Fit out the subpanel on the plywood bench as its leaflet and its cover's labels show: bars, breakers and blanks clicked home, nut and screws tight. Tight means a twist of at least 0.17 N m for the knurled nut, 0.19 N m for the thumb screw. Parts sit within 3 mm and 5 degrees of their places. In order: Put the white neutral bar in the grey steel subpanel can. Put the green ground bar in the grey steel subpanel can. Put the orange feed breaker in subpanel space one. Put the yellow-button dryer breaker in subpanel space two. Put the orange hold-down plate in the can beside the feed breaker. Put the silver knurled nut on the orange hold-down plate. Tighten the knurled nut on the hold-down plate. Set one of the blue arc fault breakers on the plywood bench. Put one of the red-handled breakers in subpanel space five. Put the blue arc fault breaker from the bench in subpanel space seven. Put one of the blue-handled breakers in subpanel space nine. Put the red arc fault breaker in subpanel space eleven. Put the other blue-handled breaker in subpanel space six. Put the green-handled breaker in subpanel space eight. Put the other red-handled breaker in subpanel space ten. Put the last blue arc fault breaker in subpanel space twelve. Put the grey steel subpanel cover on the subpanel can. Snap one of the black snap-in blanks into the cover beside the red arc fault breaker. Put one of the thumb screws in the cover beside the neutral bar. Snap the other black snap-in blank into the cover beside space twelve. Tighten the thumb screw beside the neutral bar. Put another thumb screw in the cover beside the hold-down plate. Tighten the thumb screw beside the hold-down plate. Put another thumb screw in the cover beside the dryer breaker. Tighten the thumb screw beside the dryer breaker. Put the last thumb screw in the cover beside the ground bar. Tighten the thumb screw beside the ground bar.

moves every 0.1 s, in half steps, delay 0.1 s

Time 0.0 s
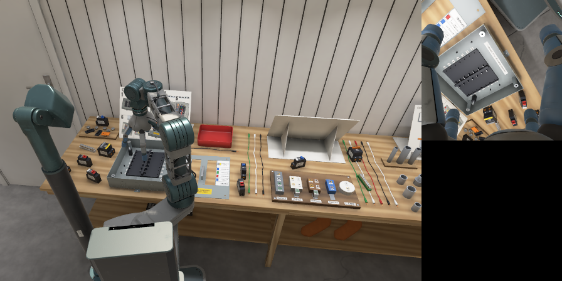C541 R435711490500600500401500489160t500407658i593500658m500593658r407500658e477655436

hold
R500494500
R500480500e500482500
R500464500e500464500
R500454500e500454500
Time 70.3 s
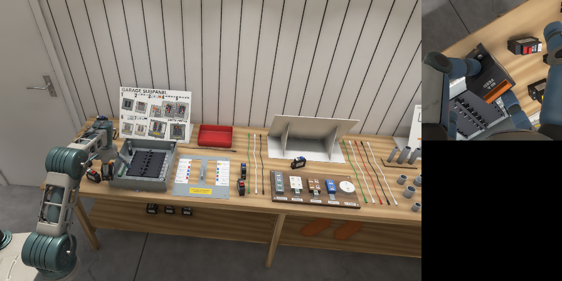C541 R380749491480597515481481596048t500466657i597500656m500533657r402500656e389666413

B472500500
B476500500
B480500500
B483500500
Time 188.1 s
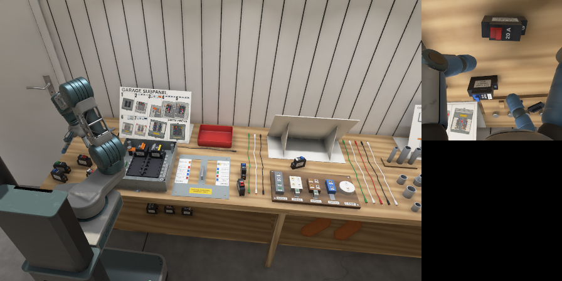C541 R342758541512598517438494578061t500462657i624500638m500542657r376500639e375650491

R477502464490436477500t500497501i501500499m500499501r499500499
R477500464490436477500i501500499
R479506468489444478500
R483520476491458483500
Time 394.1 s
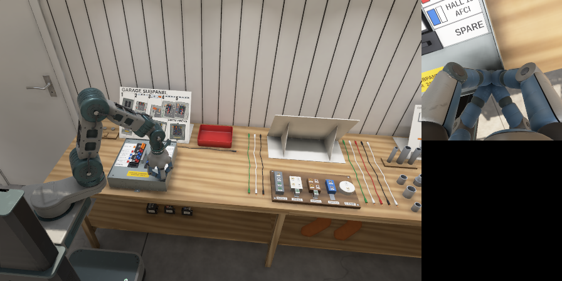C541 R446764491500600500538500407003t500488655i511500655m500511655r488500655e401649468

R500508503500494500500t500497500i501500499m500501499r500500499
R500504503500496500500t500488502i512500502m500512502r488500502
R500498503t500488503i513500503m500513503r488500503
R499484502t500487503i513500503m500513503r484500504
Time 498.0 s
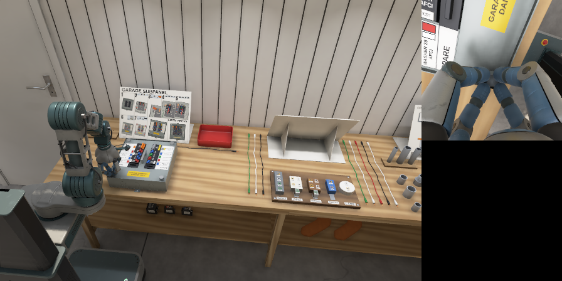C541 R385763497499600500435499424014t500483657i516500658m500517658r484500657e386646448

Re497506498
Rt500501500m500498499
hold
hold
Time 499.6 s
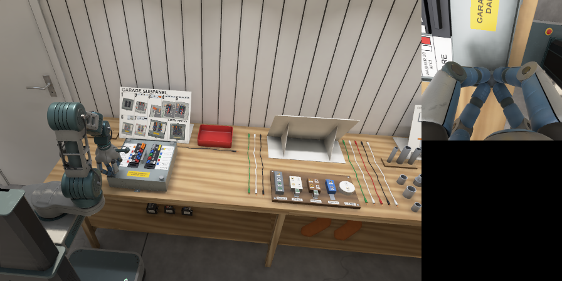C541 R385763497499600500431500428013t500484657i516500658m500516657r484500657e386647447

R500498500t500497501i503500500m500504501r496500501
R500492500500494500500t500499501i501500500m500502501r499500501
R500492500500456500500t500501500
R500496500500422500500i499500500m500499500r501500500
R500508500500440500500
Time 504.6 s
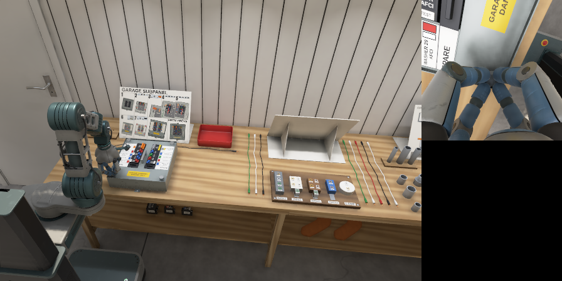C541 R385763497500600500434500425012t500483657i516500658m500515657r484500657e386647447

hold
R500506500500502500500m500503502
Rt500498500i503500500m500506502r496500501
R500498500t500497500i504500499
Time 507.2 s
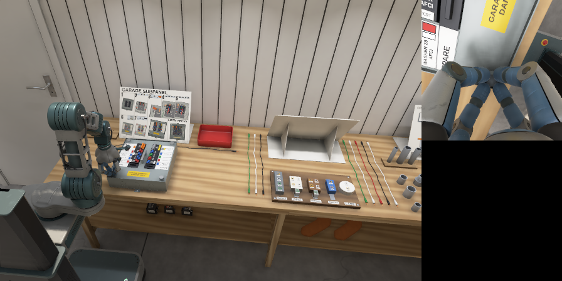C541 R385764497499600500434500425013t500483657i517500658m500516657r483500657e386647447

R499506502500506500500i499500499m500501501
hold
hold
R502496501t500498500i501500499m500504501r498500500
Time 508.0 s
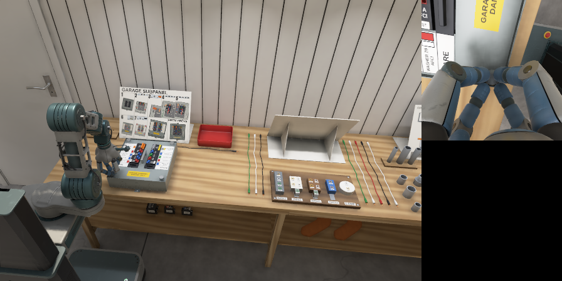C541 R385762497499600500448500415015t500484658i516500657m500518658r483500658e386646446

R499514502500484500500m500498499
R500510500500542500500
R501506498500580500500
R500506500500564500500
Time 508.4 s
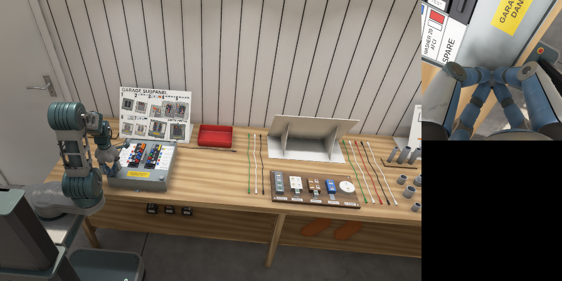C541 R385764497499600500446500416014t500484658i516500657m500517657r484500657e386646447

R500506500500528500500
hold
hold
R500498500t500497500i503500501m500501500r497500500
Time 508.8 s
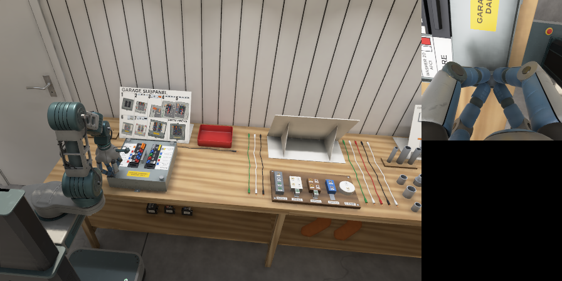C541 R385764497499600500430500428014t500484658i516500657m500517657r484500657e386646447

R500490500500494500500t500499500i501500501m500499500r499500500
R500490500500454500500
R500496500500420500500t500501500i499500500r501500500
R500508500500438500500t500501500
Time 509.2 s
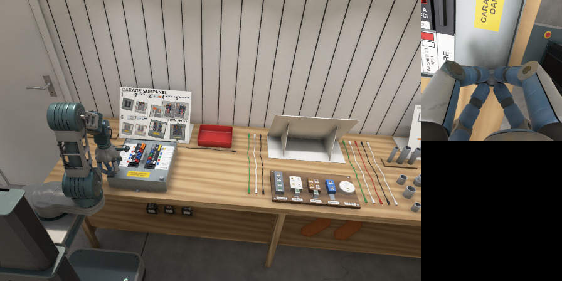C541 R385762497499600500448500415014t500483658i517500658m500516657r483500657e386646446

R500514500500484500500
R500512500500542500500
R500506500500580500500e497508498
R500506500500564500500m500501501
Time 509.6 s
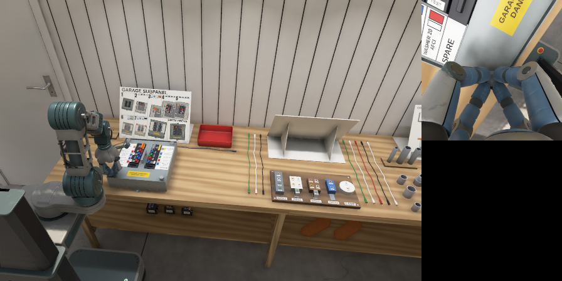C541 R385764497499600500446499416013t500483658i517500658m500515657r484500657e386647447

R500506500501528498500
R499506502
Rt500501500
R500504500t500498500i502500499m500504501r498500501
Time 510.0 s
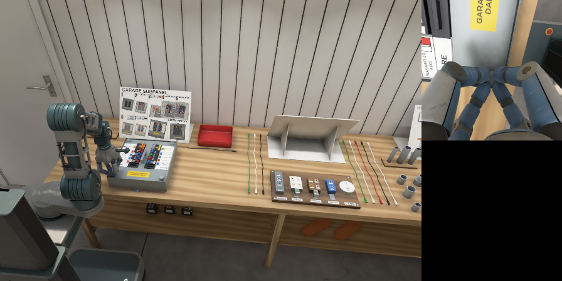C541 R385763497500600500430500428013t500483658i517500658m500515657r484500657e386647447

R500498500m500505501r497500501
R500490500500494500500t500500499i499500499m500503501r500500501
R500490500500454500500t500502500i498500500m500501501
R499498502500420500500m500498500r502500500
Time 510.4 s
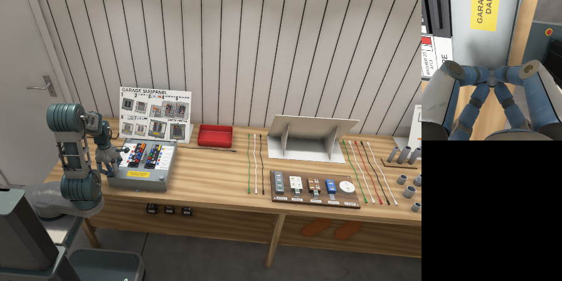C541 R385762497500600500435500424017t500482657i518500657m500519658r482500658e386647445

R499508502500438500500
R500514500500484500500m500498499
R501510498500542500500
R501506498500582500500m500499500
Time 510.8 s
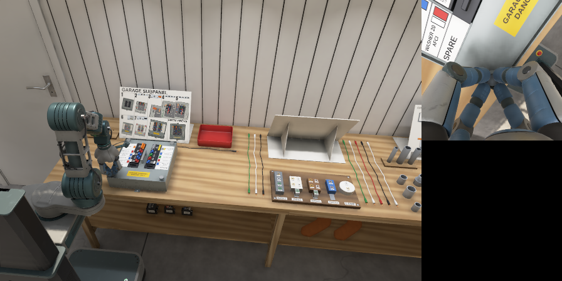C541 R385763497500600500460500409014t500484658i516500657m500517657r484500658e386647447

R500506500500564500500
R500506500498526499500r500500499
Ri501500501m500499500
R500506500500502500500
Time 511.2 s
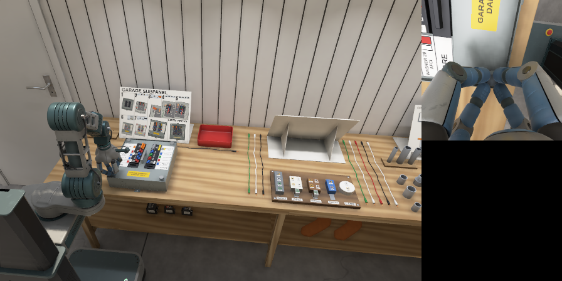C541 R385764497500600500431500428014t500484658i516500657m500517658r484500657e386647447

hold
R500504500
R500498500m500498500r501500500
R500492500500500500500
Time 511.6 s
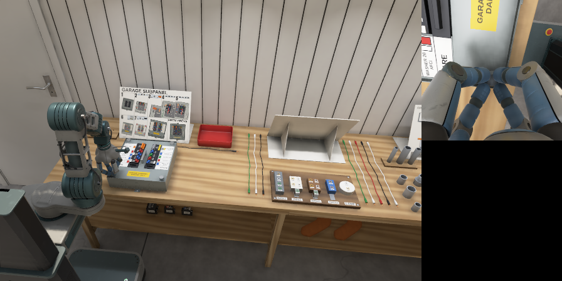C541 R385763497500600500430500428014t500484658i516500657m500517658r483500657e386647447

R500500500
R500510500500508500500m500499500
R500510500500544500500i499500500m500501500
R500506500500584500500
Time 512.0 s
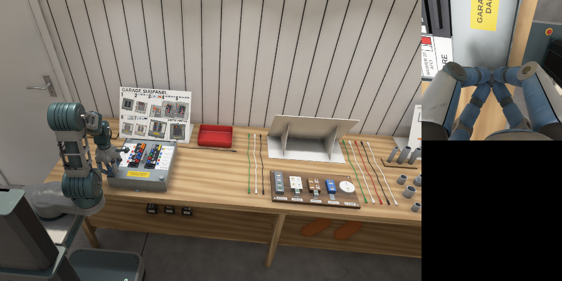C541 R385763497500600500427500432011t500484658i517500658m500515657r484500657e386647447

R500506500500606500500r499500501
R500506500500610500500m500502501
R500506500500610500500e497506500
R502506501500610500500i499500499m500503501
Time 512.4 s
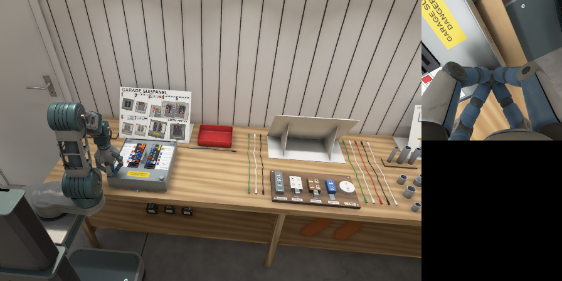C541 R385763497500600500400500501012t500484658i517500658m500515657r484500658e386647447

R500506500500610500500
R500506503499610502500
R499506502500608500500t500499500
R500506500500608500500m500502501e496506499
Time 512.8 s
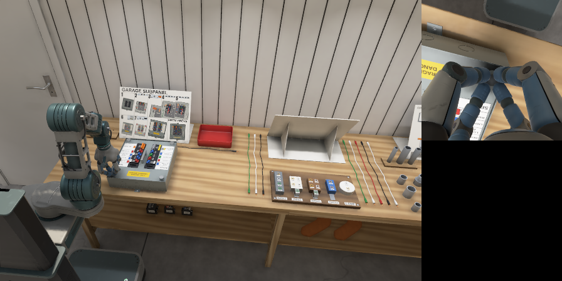C541 R385764497500600500431500572014t500484658i517500657m500517657r483500658e386647447

R500504500500610500500
R500504500500610500500i498500500
R500504503500610500500t500501500r501500499
R500504503500610500500m500499501
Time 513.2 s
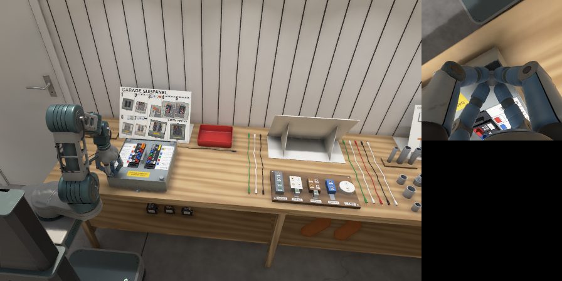C541 R385764497501600500503500600016t500483658i517500657m500518658r483500658e385648446

R502504501502610501500i498500499m500499500
R502504501502610501500r502500499e497506495
R502504501500610500500i498500499m500498499
R502504501500610500500t500502499r503500499
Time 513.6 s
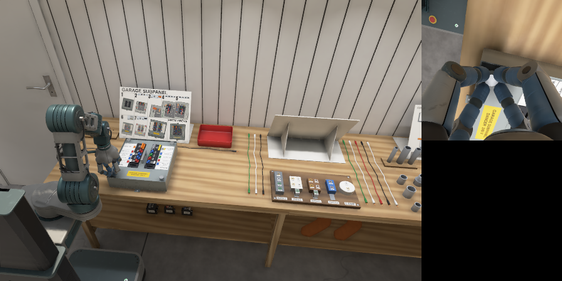C541 R385764497500600500574500567016t500483658i517500657m500518658r483500658e385649446

R502504501500610500500
R502504501500610500500m500497499
R502504501500610500500e494508498
R502504501500608500500t500502499r504500499
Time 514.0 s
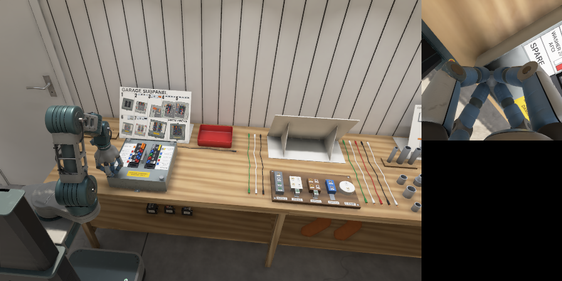C541 R385764497500600500600500493015t500483658i516500657m500518658r483500658e384649445

R500504500500608500500i498500500m500497499
R502504501500610500500m500496498
R502504501500610500500
R500504500500602500500t500502499r504500498e494508495
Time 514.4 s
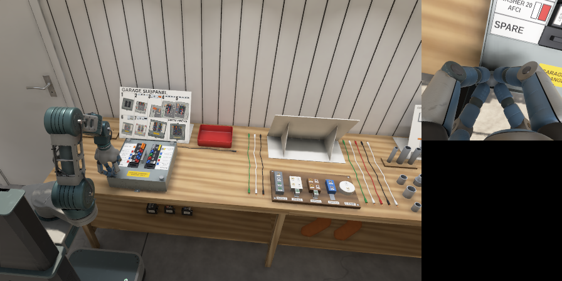C541 R385764497500600500565500424015t500483657i516500658m500518658r483500658e384650445

R500504500498566499500i497500499
Rm500495498r505500498
R502504501500506500500
Rt500502500m500495498
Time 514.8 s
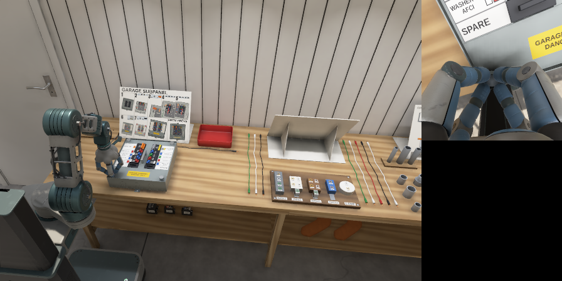C541 R385764497500600499531499405015t500484657i516500658m500518658r483500658e383651444

hold
Rt500500499i500500499m500497498r502500498
R500496500t500499499i501500499
R500490500500492500500t500502499i498500499m500495497r505500497
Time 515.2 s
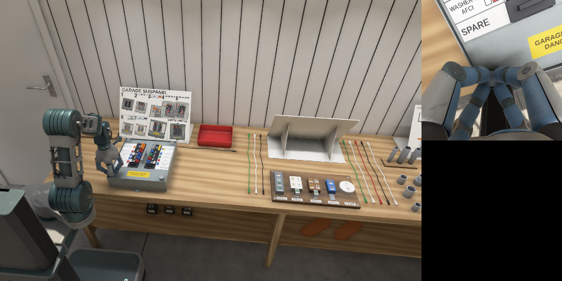C541 R385764497500600500530500405014t500483657i517500657m500517657r483500657e383651444

R500490500500454500500t500501500m500496498r504500498
R500496500500412500500t500505498i491500496m500492497r508500497
R502500501500392500500t500505498i491500496m500493497r507500497
R500500503500388500500t500499501i503500501m500504502r496500502
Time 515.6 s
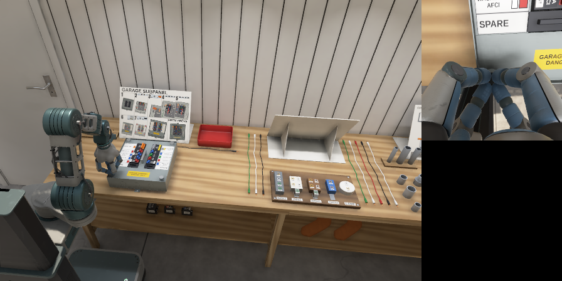C541 R385762497500600500575500434005t500487656i512500655m500511655r489500655e384649444

R500498500500388500500t500497502
R500500500500388500500i504500502
R500500500500388500500e500500500
R500500500500388500500
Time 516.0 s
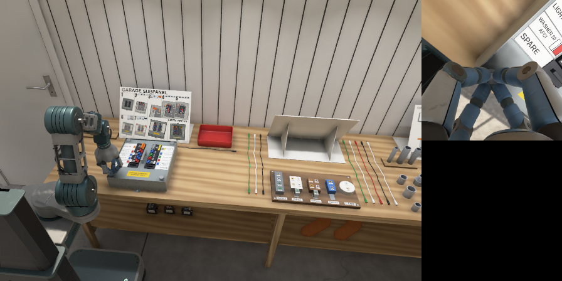C541 R385762497500600500599500511012t500484657i516500657m500516657r484500657e384649444

R498500499500388500500
R500500500500388500500
R502500501500388500500
R500500500500388500500
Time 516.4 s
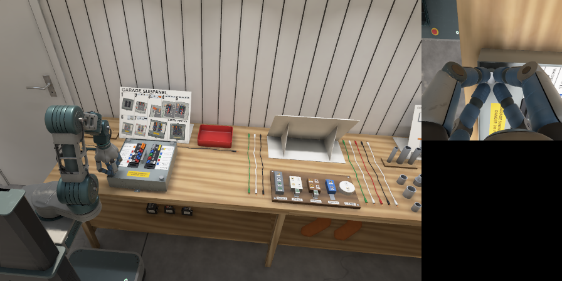C541 R385762497500600500559500581013t500484657i516500657m500516657r484500657e385648445

R500500500500388500500
R500500500500388500500
R500500500500386500500
R500500500500388500500e497502500
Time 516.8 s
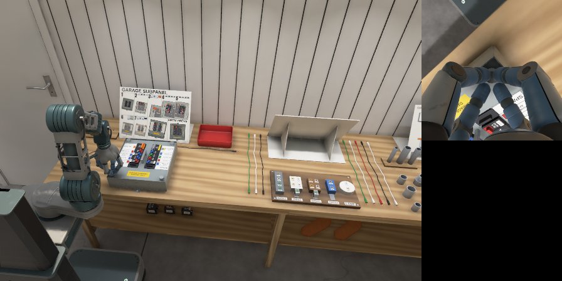C541 R385762497500600500479500598013t500484657i516500657m500516657r484500657e386647445

R499500502501388498500
R498500499501388498500
R499500502500388500500
R500500500500388500500
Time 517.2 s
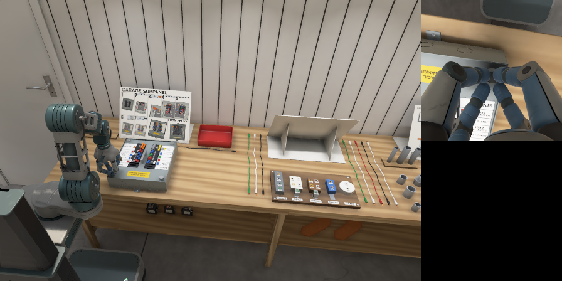C541 R385762497500600500414499550013t500484657i516500657m500516657r484500657e386647445

R500500500500388500500
R500502500500396500500
R500508500500434500500
R500514500501482498500
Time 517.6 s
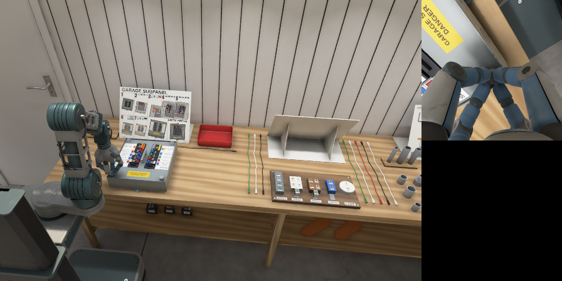C541 R385763497499600500401499483013t500484657i516500657m500516657r484500657e386646447

R500512500501542498500
R500506500500588500500e497508498
R500506500500610500500
R500506500500616500500r500500501
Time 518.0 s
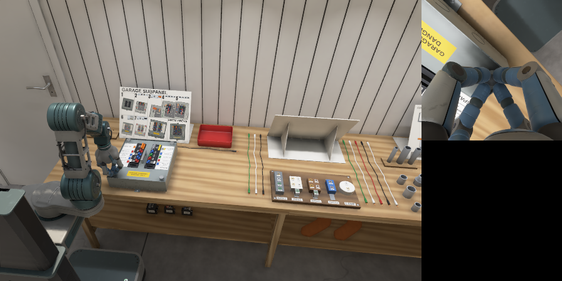C541 R385764497500600501406500533013t500484657i516500657m500516657r484500657e386647446

R500506500499616502500i501500501m500501501
R500506500499614502500
R499506502500614500500
R499506502498614499500m500501501
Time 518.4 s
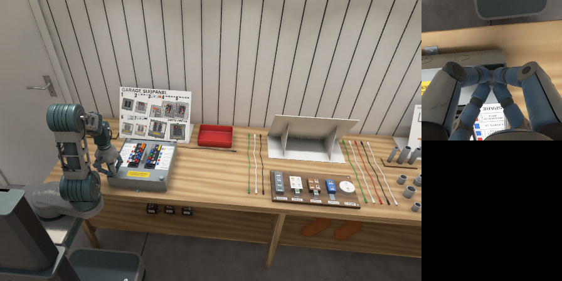C541 R385764497500600501461500592013t500484658i516500657m500516657r484500658e386647446

R499506502500614500500e494508501
R499506502500614500500
R500506500500616500500
R500506503500616500500m500501501r501500499
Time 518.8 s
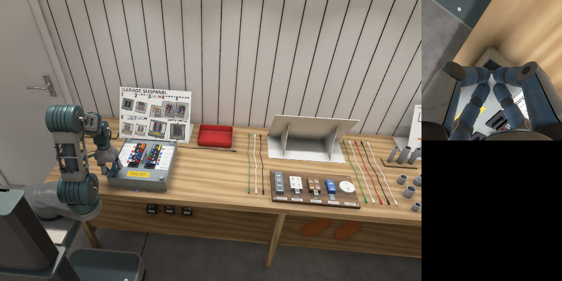C541 R385764497501600500542500591013t500484658i516500657m500516657r483500658e385648446

R502506501500614500500
R502506501500614500500
R502506501500616500500e495508496
R502506501500616500500i502500501
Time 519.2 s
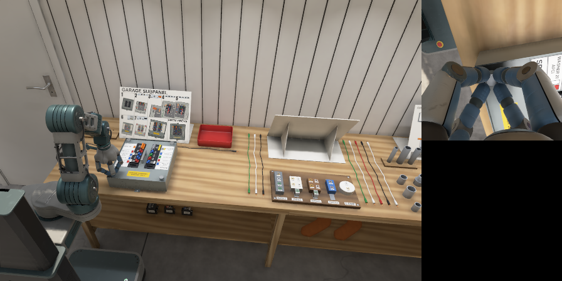C541 R385764497500600499596500529014t500483658i516500657m500517658r483500658e384649446

R500506500500614500500r502500499
R502506501500614500500
R502506501500614500500m500499499
R500506500500616500500e492508497
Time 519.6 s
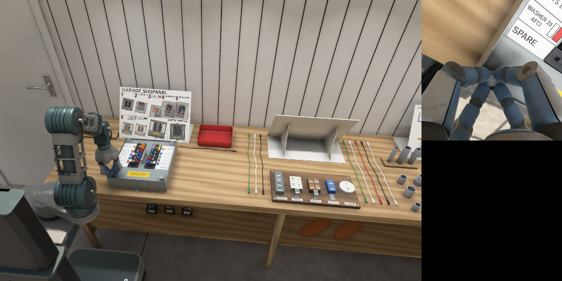C541 R385764497500600499586500449015t500484658i517500658m500517658r483500658e384649445

R502504501500616500500r503500499
R500504500501608498500m500498499
R502506501500568500500i499500500
R502504501500526500500
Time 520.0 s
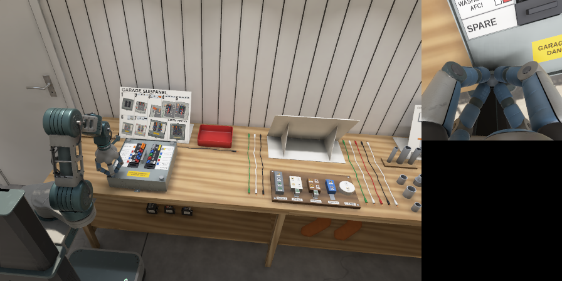C541 R385764497500600500533500406015t500484658i518500658m500518658r483500657e383650444

Rm500497499
Ri498500499
Rt500498499i501500499m500500499r500500499
R502496501t500497499
R502490501500494500500t500500499i498500499m500497499r503500499
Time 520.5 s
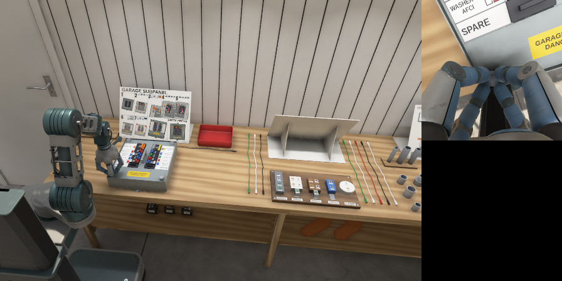C541 R385764497500600500531500405016t500482657i518500658m500518657r483500657e383650444

R500490500500456500500t500503499i494500498m500494498r506500498
R498496499500412500500t500507498i490500496m500491496r509500496
R499500502500392500500t500501501i500500501m500501501r498500501
R502500501500388500500t500504498i491500496m500491496r508500496
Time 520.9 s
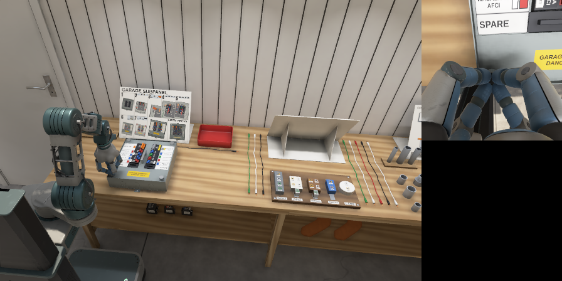C541 R385763497500600500575500434007t500486656i512500656m500512655r488500655e384649444

R500500500500388500500t500497502i504500502m500504502r496500502e500500500
R500500500500388500500r496500502
R498500499500388500500t500497502
R500500500500388500500
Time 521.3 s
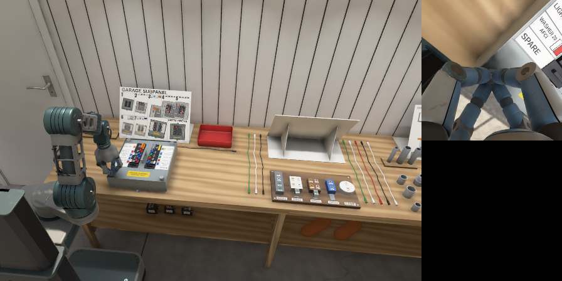C541 R385762497500600500599500511012t500484657i515500657m500515657r485500657e384649444

R502500501500388500500
R500500500500388500500
R500500500500388500500
R500500500500388500500
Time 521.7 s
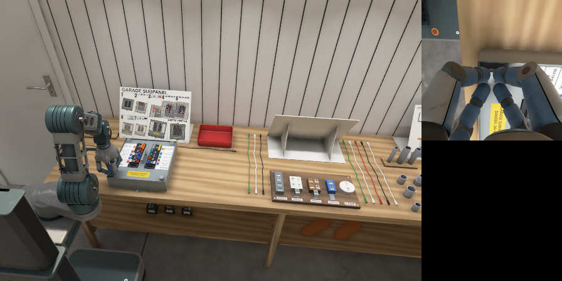C541 R385762497500600500559500581013t500484657i516500657m500516657r484500657e385648445

R500500500500388500500
R500500500500388500500e498502499
R500500500500388500500
R498500499500388500500
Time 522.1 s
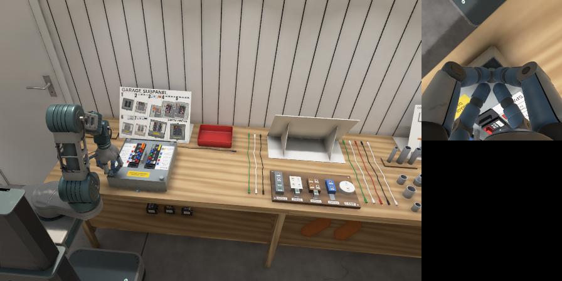C541 R385762497500600500479500598013t500484657i516500657m500516657r484500657e385647445

R499500502500386500500
R500500500501386498500
R500500500501388498500
R500500500500388500500
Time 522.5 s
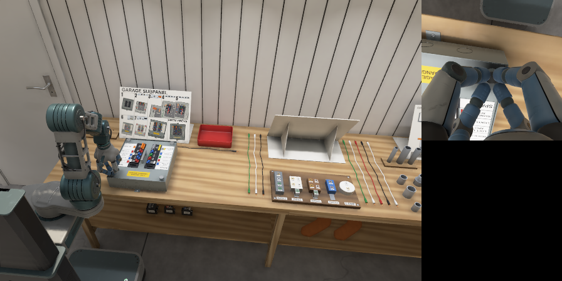C541 R385762497500600501413500550013t500484657i516500657m500516657r484500657e386647446

R500500500500388500500
R500502500500396500500
R500508500500434500500
R500514500500484500500
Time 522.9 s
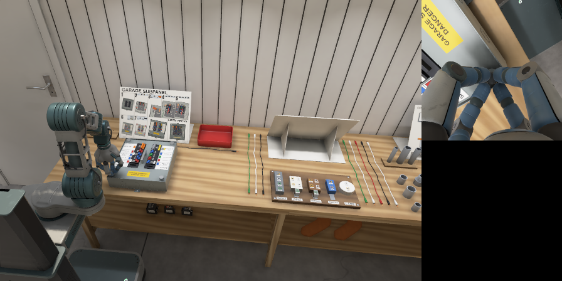C541 R385763497499600500401499483013t500484657i516500657m500516657r484500657e386646447

R500510500500542500500e498506503
R500506500500588500500e496508499
R500506500500610500500
R499506502498616499500
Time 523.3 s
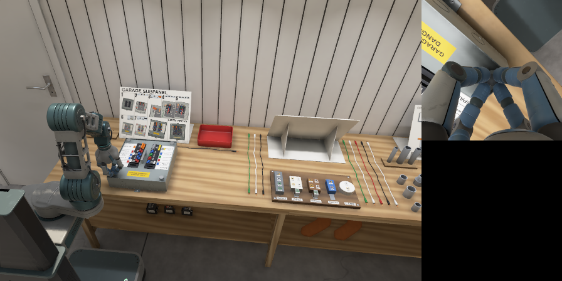C541 R385764497500600500406499533013t500483658i516500657m500516657r484500657e386647447

R499506502498616499500
R499506502500614500500t500501500
R500506500500614500500m500501501
R500506500500614500500i501500501
